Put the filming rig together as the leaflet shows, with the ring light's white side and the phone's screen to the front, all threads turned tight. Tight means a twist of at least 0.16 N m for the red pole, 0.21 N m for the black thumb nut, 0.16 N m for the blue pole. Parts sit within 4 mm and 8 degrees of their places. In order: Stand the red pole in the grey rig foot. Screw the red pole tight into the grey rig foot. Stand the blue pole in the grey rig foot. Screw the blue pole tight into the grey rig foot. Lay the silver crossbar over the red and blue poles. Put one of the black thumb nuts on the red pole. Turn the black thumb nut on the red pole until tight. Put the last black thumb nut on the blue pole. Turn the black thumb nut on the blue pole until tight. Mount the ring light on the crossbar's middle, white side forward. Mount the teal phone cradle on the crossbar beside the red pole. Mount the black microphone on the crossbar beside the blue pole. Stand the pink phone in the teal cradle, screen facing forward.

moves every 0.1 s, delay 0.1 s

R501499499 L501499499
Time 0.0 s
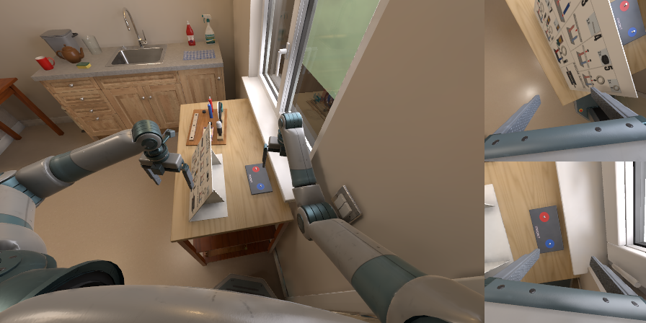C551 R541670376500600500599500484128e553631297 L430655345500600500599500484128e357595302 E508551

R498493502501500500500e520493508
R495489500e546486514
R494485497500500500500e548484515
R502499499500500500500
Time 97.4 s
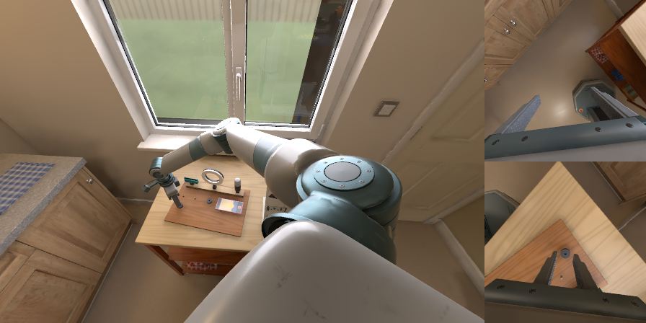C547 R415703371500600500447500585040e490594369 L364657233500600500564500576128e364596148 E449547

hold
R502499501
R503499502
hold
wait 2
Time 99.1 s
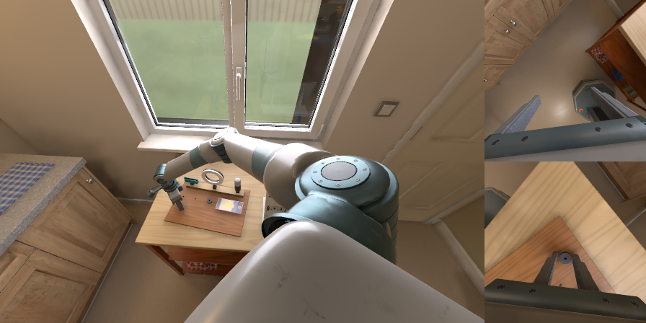C547 R416714371500600500447500585040e488601364 L364657233500600500565500576128e364596148 E449547

hold
R502499500499500500500
R502499500499500500460
hold
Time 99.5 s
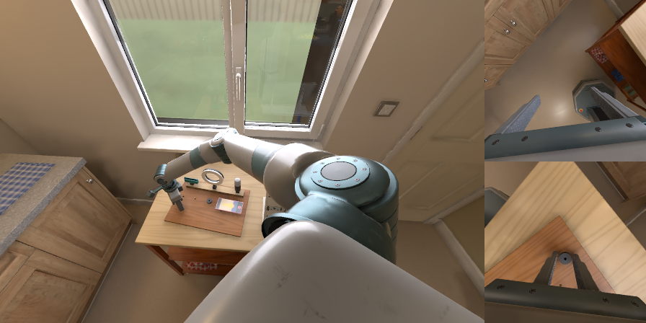C547 R416714372500600500447500585028e488601364 L364657233500600500565500576128e364596148 E449547

hold
hold
R501499499
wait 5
R501499499
hold
hold
R502487500
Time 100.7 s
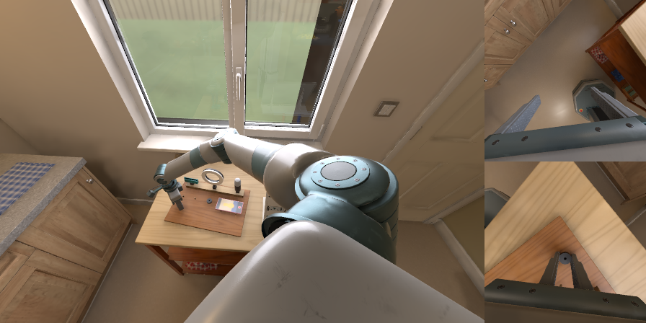C547 R416714371500600499447501585028e488601364 L364657233500600500565500576128e364596148 E449547

R504473500
R512456502500498500500e517471523
R523447503500496500500e528465529
R540450505500494500500e541464532
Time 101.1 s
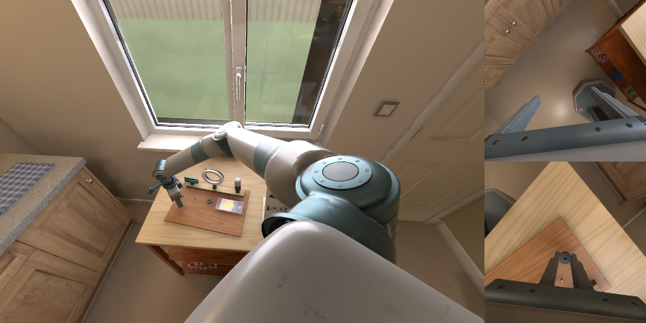C547 R419703372500600500445500584028e494594371 L364657233500600500565500576128e364596148 E449547

R553458506499492500500
R564467507499491500500
R567472508499490500500
R569474508499490499500
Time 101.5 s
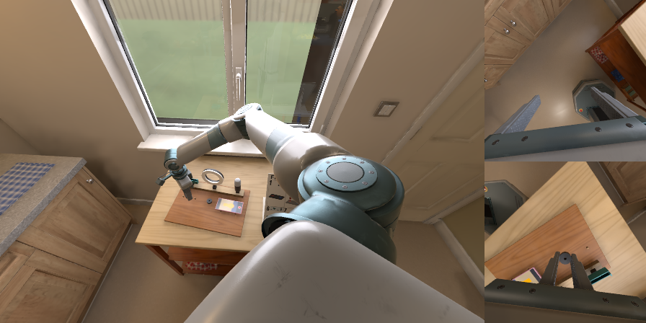C547 R436691373499600500438499578028e513584380 L364657233500600500564500576128e364596148 E449547

R569475508499490499500
R569475509500490499500
R569476509500490499500e563475507
R569476509500490499500
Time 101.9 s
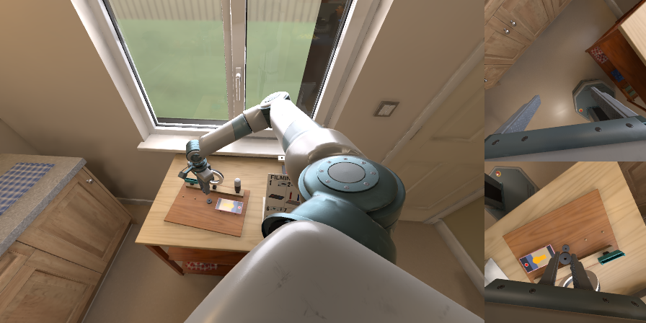C547 R459683376500600500429500571028e535577383 L364657233500600500564500576128e364596148 E449547

R568477510499490500500
R568478513499489500500
R568480515499489500500
R568482518500489499500
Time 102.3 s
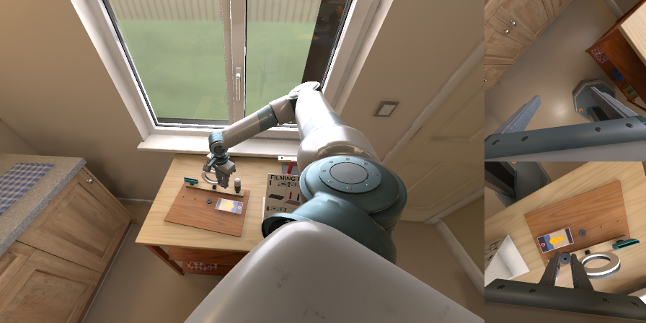C547 R481676380499600500421500561028e557569382 L363657233500600500564500576128e364596148 E449547

R567483520500489499500
R567485522500489499500
R566486524500489500500
R566488527500489500500
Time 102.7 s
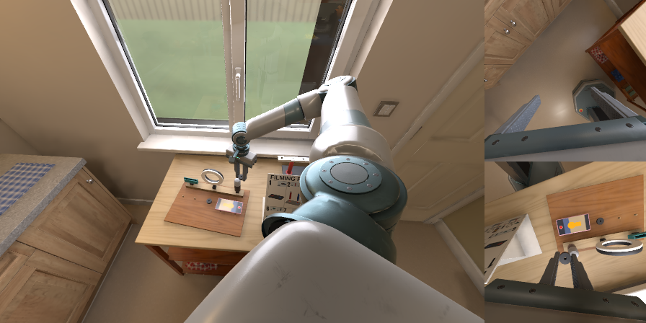C547 R503671387500600499414500551028e577563375 L363657233500600500564500576128e363596148 E449547

R565490529500489500500
R564492532500489500500
R563493534501490500500
R562495535501490500500
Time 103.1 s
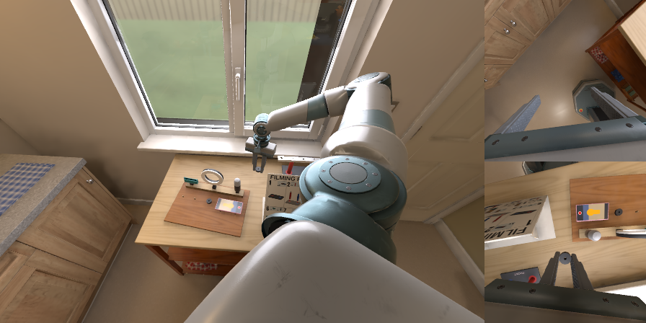C547 R524668397500600499408500540028e591558367 L363657233500600500564500576128e363596148 E449547

R562496536501489499500
R561497538501489499500
R560497539501489499500
R560498540500489500500e511498491
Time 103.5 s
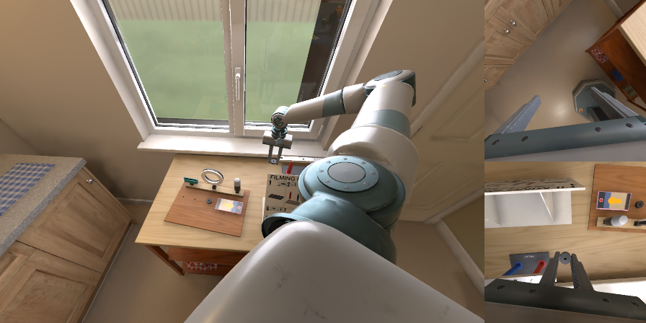C547 R544668409500600499404500528028e599555362 L363657233500600500564500576128e363596148 E449547

R560498540500489500500e507500493
R560498539500489500500e504501496
R558499538501489500500e499501500
R548509531501491499500e492504505
